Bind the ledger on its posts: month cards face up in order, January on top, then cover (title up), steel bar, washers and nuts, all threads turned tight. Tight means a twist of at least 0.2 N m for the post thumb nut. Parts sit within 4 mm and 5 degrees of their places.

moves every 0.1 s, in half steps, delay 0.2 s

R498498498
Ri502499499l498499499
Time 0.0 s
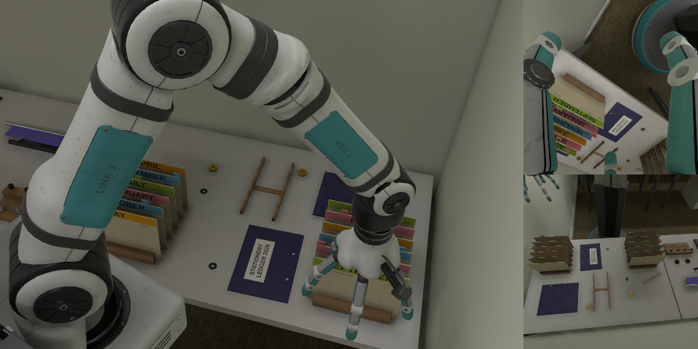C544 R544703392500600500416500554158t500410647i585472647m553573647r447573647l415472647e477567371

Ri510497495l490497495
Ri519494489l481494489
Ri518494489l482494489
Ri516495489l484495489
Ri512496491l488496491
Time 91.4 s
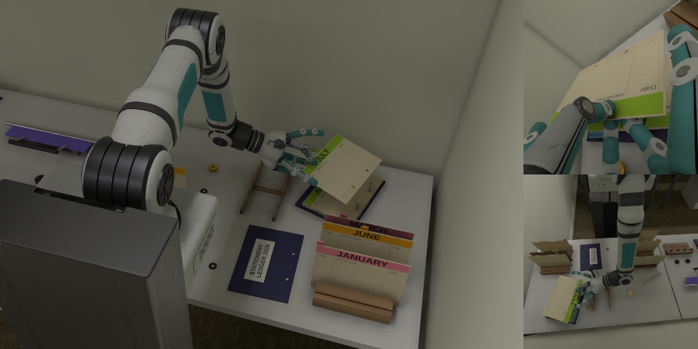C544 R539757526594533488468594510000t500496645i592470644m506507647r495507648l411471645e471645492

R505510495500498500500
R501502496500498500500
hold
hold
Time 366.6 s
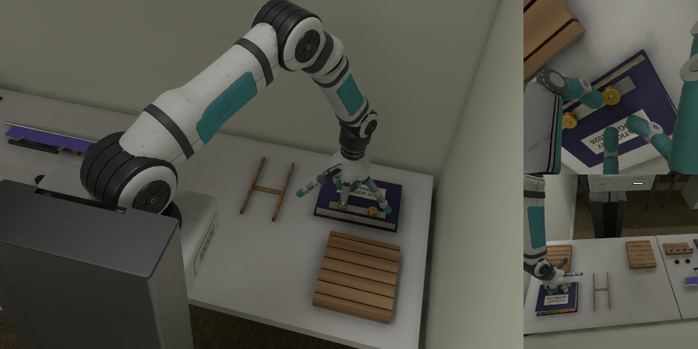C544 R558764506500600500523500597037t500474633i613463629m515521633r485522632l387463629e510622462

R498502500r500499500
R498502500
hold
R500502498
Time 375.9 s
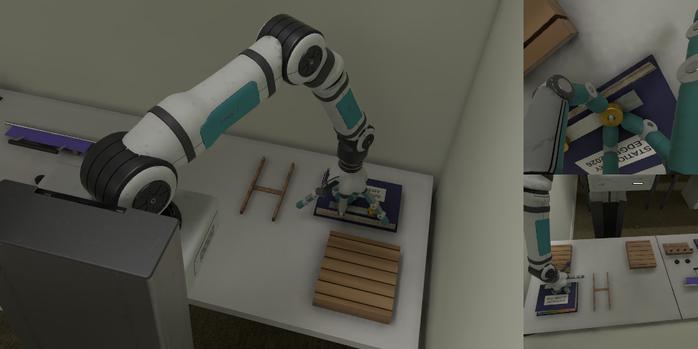C544 R558774506500600500524500597021t500482633i610464632m511516633r489515633l388463629e512630464

Ri496501503m491488490l506502505
R500496498500502500500i497501502l506502505
R500496498502510500500i497501502l506502504
R498498498502518500500i496501503l506502504
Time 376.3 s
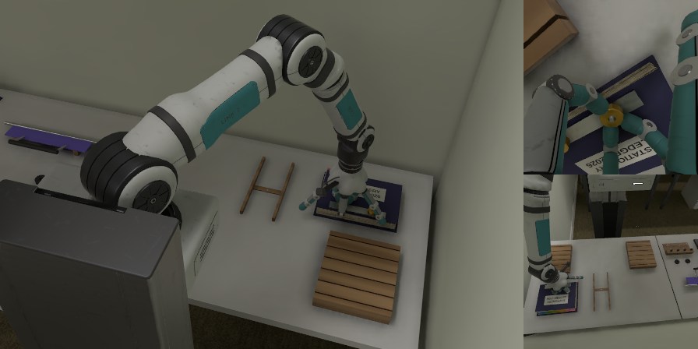C544 R558774506500600500524500597020t500482632i602467638m511515632r489515632l395466635e512630464

R498498500500522500500t500514488i496501503m490487488r508488489l506502504
R498498500500522500500t500516486i497501502m488486486r508486488l507502504
R498498500500522500500t500518485i501500500m486485485r509485487l507502504
R498498500500522500500t500518484m485485484r508485487l506502503
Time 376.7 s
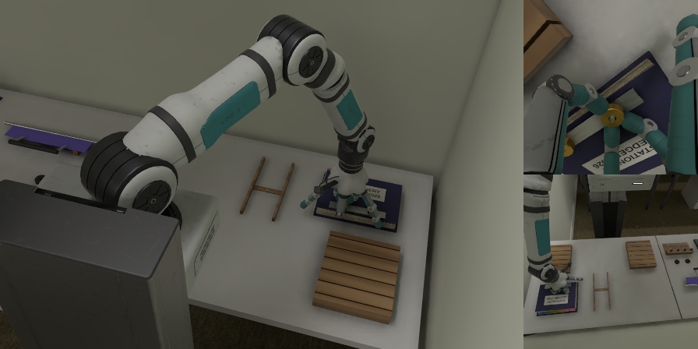C544 R558774506500600500536500593021t500482632i599468641m513514633r491515632l402468640e513630464

R496496501502522500500m484486484l506502503
R496496501502522500500i500500499m483486484r506484487
R498496498500522500500i498501501
R498496498500522500500i496501502m483488485
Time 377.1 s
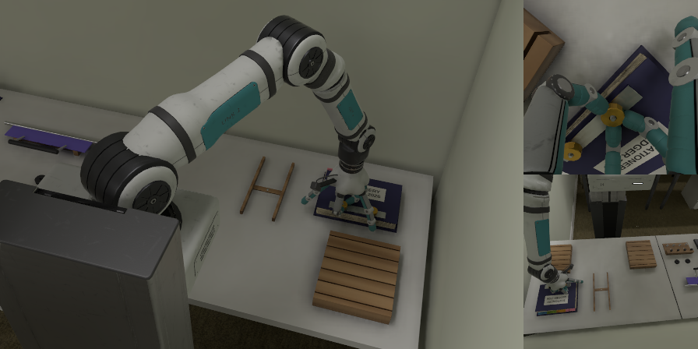C544 R558774506500600500550500587020t500482632i599468640m514513632r493515631l409470644e513630464

R498496498500522500500i494502503
R498496498500522500500
R500496498500524500500i495501502m482490485r505483487
R500496498500520500500i496501502r505482487
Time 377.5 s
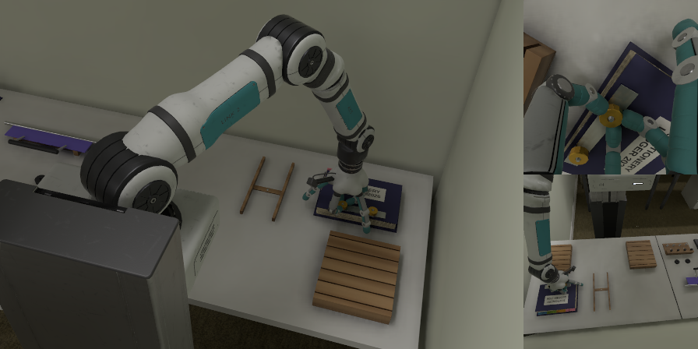C544 R558774506500600500563500578020t500482632i594470643m514511632r493516631l411471645e512630464

R498496498500512500500
hold
Rr503481487
hold
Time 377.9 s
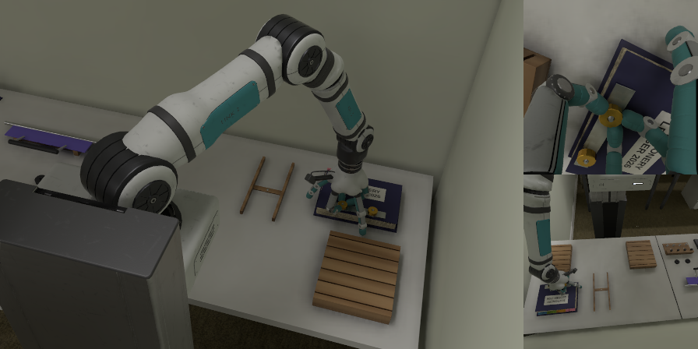C544 R558774506501600500571500570020t500482632i590471645m513513632r494517631l411471645e512630464

hold
R500494498500494502500t501517485m486488486r504483488
R500494498500486502500t500508494m493495495r502492496
R500494498500490500500t500499500m500499500r501500500
Rm501500500r500501500
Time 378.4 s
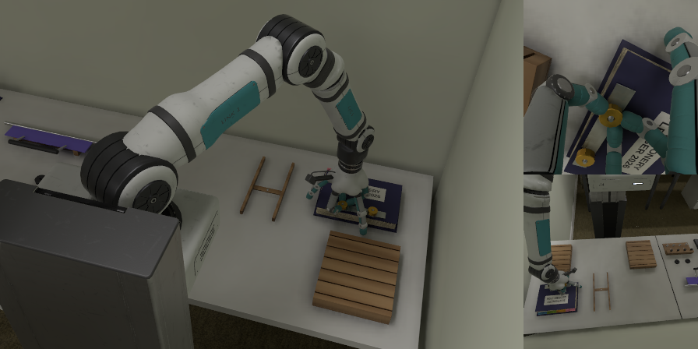C544 R558774506500600500567500575020t500482632i589471645m512513632r493516631l411471645e512630464

hold
Rt500500499m500500499r499501499
Rt500499499m500501499r498502499
Rt500495499i504499498m502505499r496504500l496499498
R498498498t500493499i513496493m502508499r494504501l487496493
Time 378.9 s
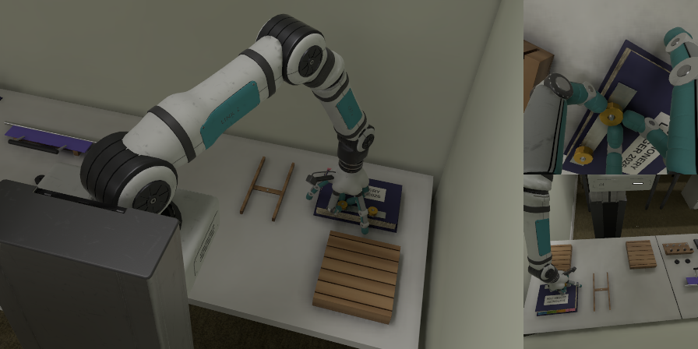C544 R558774506500600500566500575025t500480633i589471645m515514633r493518631l411471645e512630464

Rt500495500i516495490r494502501l484495491
Ri515495489m500503500l485495490
R498492498t500500501i511496492r497500501l490497492
R500484498i509497493l493498493
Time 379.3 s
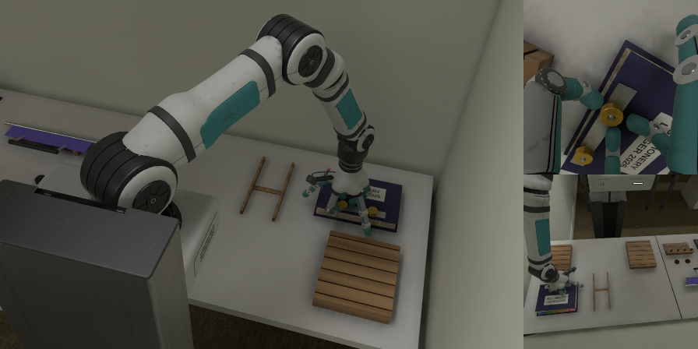C544 R558774506500600500566500575036t500474632i603466637m516521632r487521632l395466636e512630464

R504474497500492500500l492498493
R510470497500482500500
R521478493500466500500i501500499
R533490489500448500500l498499498
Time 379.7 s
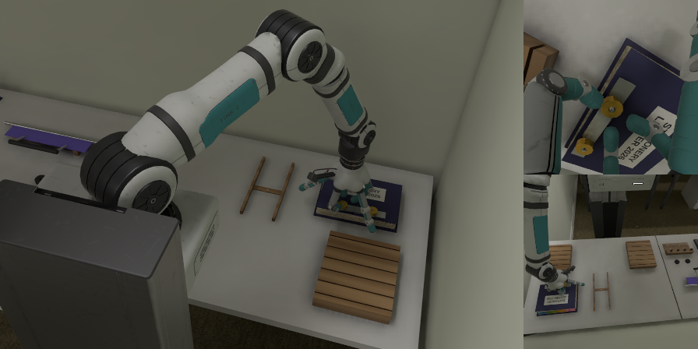C544 R559769506500600500561500579036t500474633i612463630m516521632r485521633l389464631e512626463

R539496488500438500500
R541496488500438500500
R541496488500438500500i502499498
R539498488500438500500
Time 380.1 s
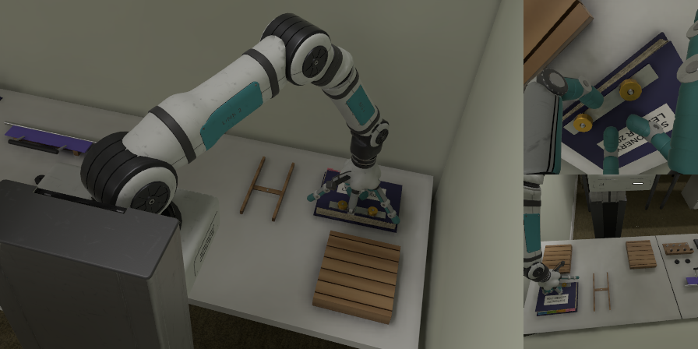C544 R567768503500600500522500598036t500474633i611464631m516521632r485521633l387463629e515629460

R539498488502438500500
R535500489500440500500i501500499
R523504492500460498500
R508510497500484498500
